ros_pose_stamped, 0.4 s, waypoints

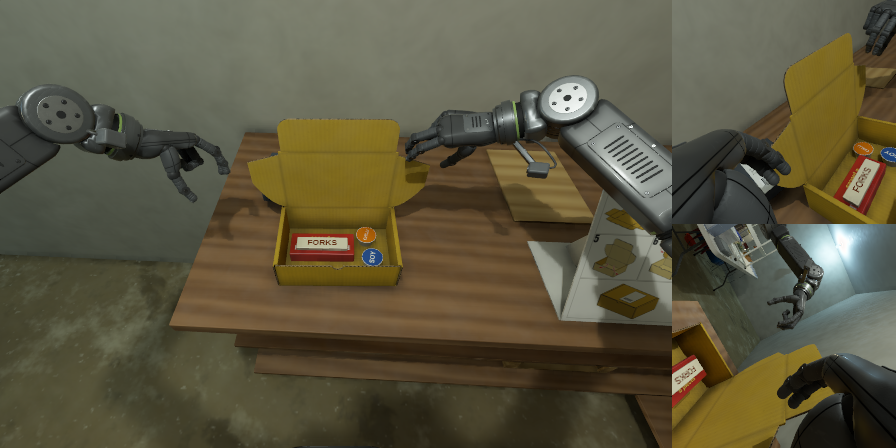R 578 -164 1059, 34 37 -86, -7 93 37, 60, tips 13 3 105, 20 76 105, 6 76 105, -8 34 55, -18 33 50. L 523 214 1055, -20 -40 -90, -87 50 -3, 60, tips 13 -3 105, 20 -75 105, 5 -76 105, -8 -34 55, -18 -32 50. Base. Head 0 50. Camera 131 0 1420, 64 0 -77, 0 -100 0
right_pose: {position: {x: 0.5776, y: -0.1644, z: 1.0589}, orientation: {x: -0.003, y: 0.965, z: 0.193, w: 0.177}}
right_gripper: {position: 0.0604}
right_thumb: {thumb_x: 0.0126, thumb_y: 0.0029, thumb_z: 0.1046}
right_index: {index_x: 0.0200, index_y: 0.0759, index_z: 0.1055}
right_middle: {middle_x: 0.0056, middle_y: 0.0758, middle_z: 0.1052}
right_ring: {ring_x: -0.0084, ring_y: 0.0337, ring_z: 0.0553}
right_little: {little_x: -0.0183, little_y: 0.0325, little_z: 0.0504}
left_pose: {position: {x: 0.5228, y: 0.2142, z: 1.0549}, orientation: {x: 0.485, y: -0.844, z: 0.126, w: 0.191}}
left_gripper: {position: 0.0601}
left_thumb: {thumb_x: 0.0127, thumb_y: -0.0027, thumb_z: 0.1046}
left_index: {index_x: 0.0201, index_y: -0.0753, index_z: 0.1051}
left_middle: {middle_x: 0.0048, middle_y: -0.0756, middle_z: 0.1053}
left_ring: {ring_x: -0.0085, ring_y: -0.0337, ring_z: 0.0552}
left_little: {little_x: -0.0181, little_y: -0.0325, little_z: 0.0498}
base: {forward: 0.0000, left: 0.0000, turn_left: 0.000}
head: {pan: -0.002, tilt: 0.880}

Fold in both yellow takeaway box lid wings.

right_pose: {position: {x: 0.5906, y: -0.1543, z: 1.0588}, orientation: {x: -0.198, y: 0.905, z: 0.196, w: 0.321}}
right_gripper: {position: 0.0606}
right_thumb: {thumb_x: 0.0129, thumb_y: 0.0027, thumb_z: 0.1040}
right_index: {index_x: 0.0200, index_y: 0.0756, index_z: 0.1051}
right_middle: {middle_x: 0.0056, middle_y: 0.0764, middle_z: 0.1052}
right_ring: {ring_x: -0.0085, ring_y: 0.0340, ring_z: 0.0558}
right_little: {little_x: -0.0181, little_y: 0.0325, little_z: 0.0506}
left_pose: {position: {x: 0.5555, y: 0.1741, z: 1.0580}, orientation: {x: 0.318, y: -0.931, z: 0.164, w: 0.077}}
left_thumb: {thumb_x: 0.0128, thumb_y: -0.0034, thumb_z: 0.1046}
left_index: {index_x: 0.0201, index_y: -0.0755, index_z: 0.1051}
left_middle: {middle_x: 0.0048, middle_y: -0.0757, middle_z: 0.1053}
left_ring: {ring_x: -0.0085, ring_y: -0.0335, ring_z: 0.0546}
left_little: {little_x: -0.0175, little_y: -0.0325, little_z: 0.0491}
base: {forward: -0.0001, left: 0.0001, turn_left: 0.000}
